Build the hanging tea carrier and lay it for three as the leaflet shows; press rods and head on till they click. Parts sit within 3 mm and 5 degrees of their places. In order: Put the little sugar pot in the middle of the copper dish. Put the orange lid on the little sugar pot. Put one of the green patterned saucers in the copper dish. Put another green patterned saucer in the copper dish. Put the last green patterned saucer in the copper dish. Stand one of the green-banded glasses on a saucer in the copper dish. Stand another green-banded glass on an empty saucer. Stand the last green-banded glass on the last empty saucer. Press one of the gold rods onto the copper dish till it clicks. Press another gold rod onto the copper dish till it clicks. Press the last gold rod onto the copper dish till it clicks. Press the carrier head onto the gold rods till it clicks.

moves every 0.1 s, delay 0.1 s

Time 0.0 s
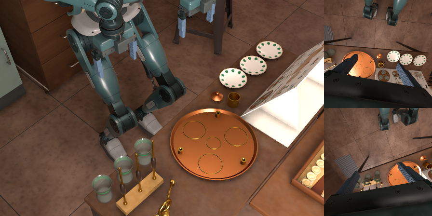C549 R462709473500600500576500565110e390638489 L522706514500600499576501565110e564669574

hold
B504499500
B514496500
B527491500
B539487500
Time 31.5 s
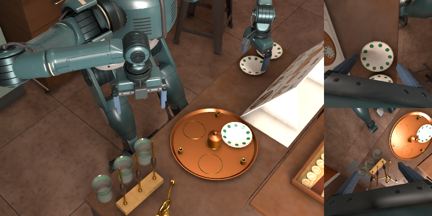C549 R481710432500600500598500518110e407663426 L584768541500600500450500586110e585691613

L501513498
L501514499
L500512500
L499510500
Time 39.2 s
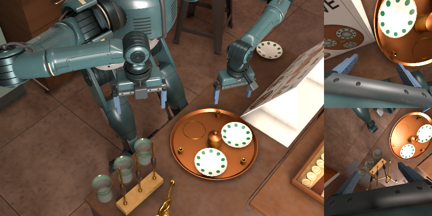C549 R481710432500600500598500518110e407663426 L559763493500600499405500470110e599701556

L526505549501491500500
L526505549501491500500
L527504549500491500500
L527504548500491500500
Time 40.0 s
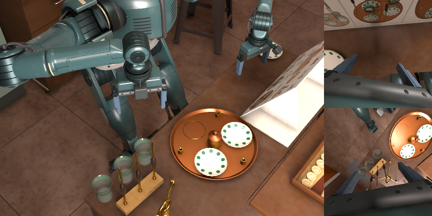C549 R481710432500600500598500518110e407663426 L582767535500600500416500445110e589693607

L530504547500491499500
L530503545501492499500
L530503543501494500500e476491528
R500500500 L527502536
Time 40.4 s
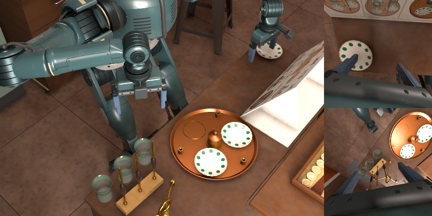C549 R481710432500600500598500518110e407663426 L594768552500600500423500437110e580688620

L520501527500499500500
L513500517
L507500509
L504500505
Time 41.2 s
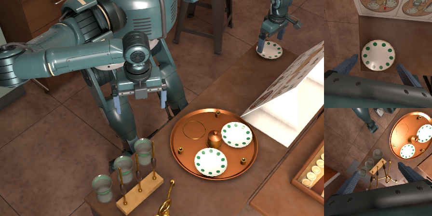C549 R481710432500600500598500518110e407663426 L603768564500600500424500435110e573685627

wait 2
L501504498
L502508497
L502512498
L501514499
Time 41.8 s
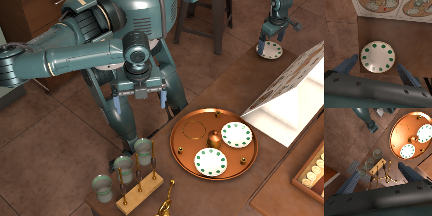C549 R481710432500600500598500518110e407663426 L603771563500600500424500435110e574686626

L500513500
L500509500
L500505500
hold
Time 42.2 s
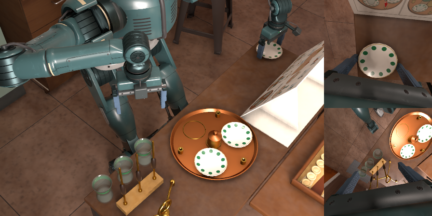C549 R481710432500600500598500518110e407663426 L604775563500600500424500435110e576687624

hold
L500500500500500500491
hold
hold
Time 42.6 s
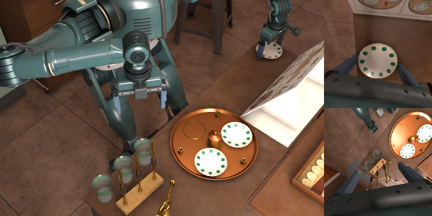C549 R481710432500600500598500518110e407663426 L604776563500600500424500435105e576687624

hold
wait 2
L500491500
L498483499
L489485494
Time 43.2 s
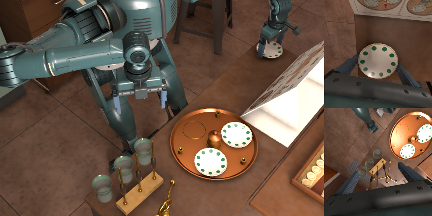C549 R481710432500600500598500518110e407663426 L604773563500600500424500435104e576686624

L478492486
L467495476
L460494468
L459493463
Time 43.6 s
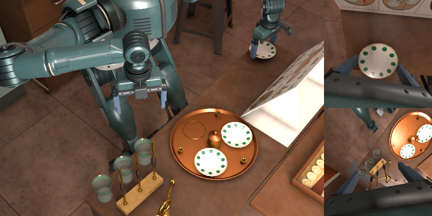C549 R481710432500600500598500518110e407663426 L592769555500600500424500435104e576686624

L460494461
L461495459
L461495458e531514454
L463495457
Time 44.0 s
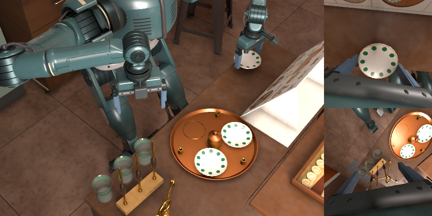C549 R481710432500600500598500518110e407663426 L575767538500600500424500435104e586692612

L465495456
L464497456
L464497455499499500500
L465497455
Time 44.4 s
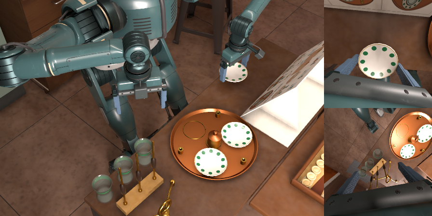C549 R481710432500600500598500518110e407663426 L559765519500600501424500435104e598699586

L466498454
L467498453e494508433
L468499453e487507435
L469500452e483506440
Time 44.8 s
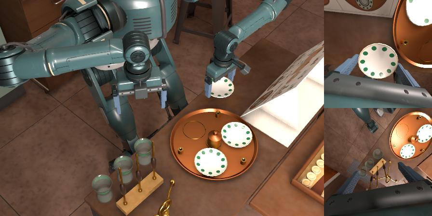C549 R481710432500600500598500518110e407663426 L545764499500600500424500435104e598704556

L469501452
L470501452
L472503453499501500500
L477504457
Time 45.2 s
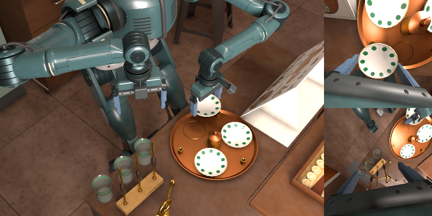C549 R481710432500600500598500518110e407663426 L531765479500600501424501435104e589707531

L481504463
L488503475
L493502485
L497501492
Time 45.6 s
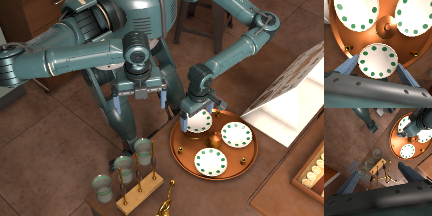C549 R481710432500600500598500518110e407663426 L524766465500600500424500435104e579708517

L498500495
L499500497
L500500499
hold
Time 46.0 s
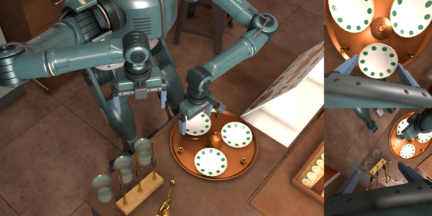C549 R481710432500600500598500518110e407663426 L523767463500600500424500435104e577708515

hold
hold
L500506501
L499512501
L499515501
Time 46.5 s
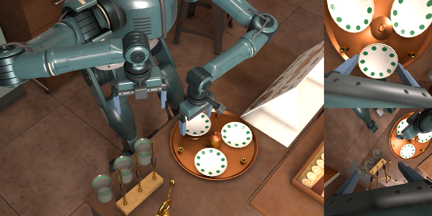C549 R481710432500600500598500518110e407663426 L523768463500600500424500435104e577709516

L499515500
L499513500
L500510500500500500510
hold
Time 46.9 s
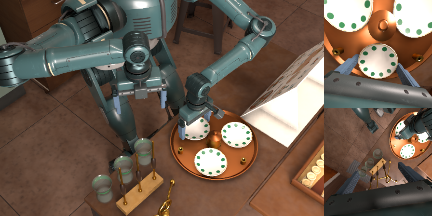C549 R481710432500600500598500518110e407663426 L523774463500600500424500435104e576712516

hold
L500500500
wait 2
R500511500500500500462 L500490500
R500523500 L501480501
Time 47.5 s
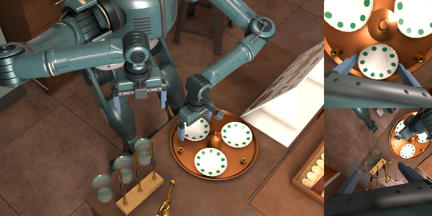C549 R481710432500600500598500518110e407663426 L523775463500600500424500435110e576713516

R500536500 L503478502
R500546500 L507482506
R499551500e501514496 L518486514
R500551500500499500500 L530487523
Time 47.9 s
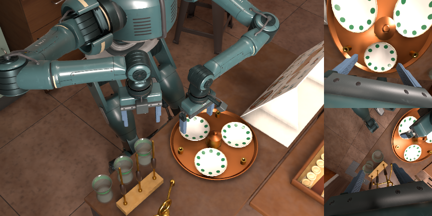C549 R481727432500600500598500518075e407669424 L525766465500600500424500435110e578709517

R500546501 L537486529
R500540500 L540485532
R500529500 L541484533
R500519500 L541484533501500500500
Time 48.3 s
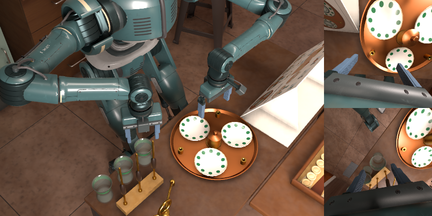C549 R481746432500600500598500519072e408674422 L541760478500600499424500435110e590705532

R500510500 L541485533e519484548
L541486533
L541486533
L542486534
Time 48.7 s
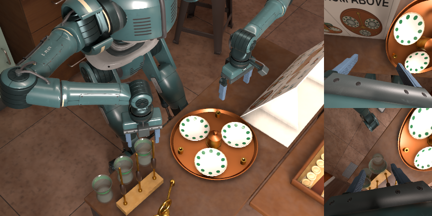C549 R481750432500600500598500518072e409676421 L559753492500600500424500435110e598699553

L542488534
L542490533
L539491531
L536493529
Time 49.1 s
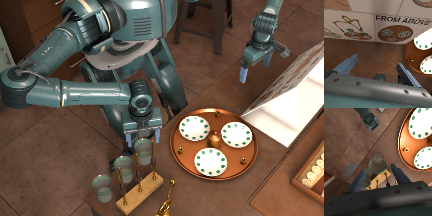C549 R481750432500600500598500518072e409676421 L578748507500600500424500435110e600695576

L529496524
L521498517
L513499509
L506500504
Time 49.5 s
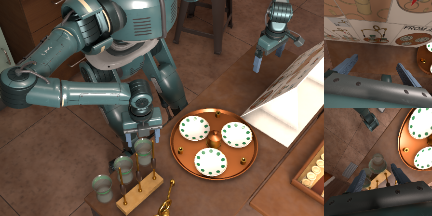C549 R481750432500600500598500518072e409676421 L589746516500600500424500435110e597693591

L502500502
hold
hold
hold
R500507501500500501496
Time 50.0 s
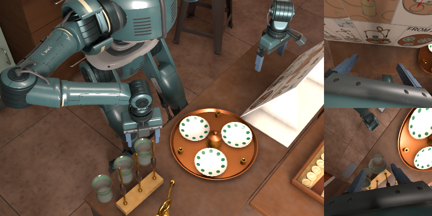C549 R481750432500600500598500518072e409676421 L590746517500600500424500435110e597693591

R500515501
R499521501
R499522501e506504498
R500517500 Le500499500
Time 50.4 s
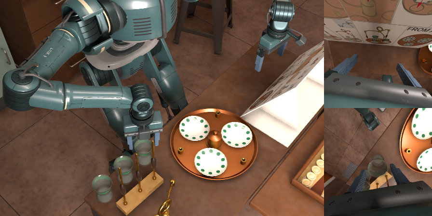C549 R481757433499600500598501518068e412678420 L590746516500600500424500435110e597693591

R501510499
R500505500
hold
hold
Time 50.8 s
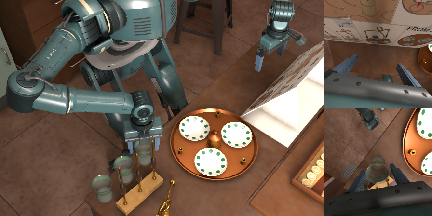C549 R481761433499600500598501518068e413679420 L590746516500600500424500435110e597692591

R500500500500500500486
hold
hold
hold
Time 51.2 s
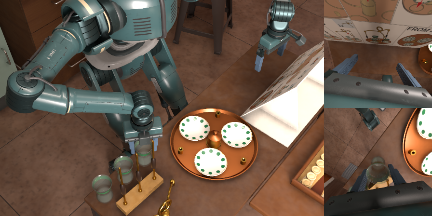C549 R481761433499600500598501518057e413679420 L590746516500600500424500435110e597692591

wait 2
R501493501
R503486503
R513484510
R525486518
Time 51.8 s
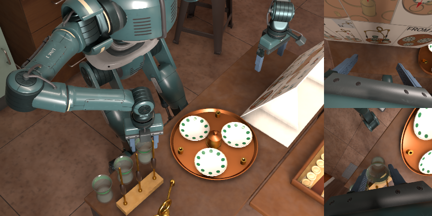C549 R482757434499600500598501518057e413678420 L590746516500600500424500435110e597692591

R536487526
R542487531500500499500
R544488533
R544491533e555488503
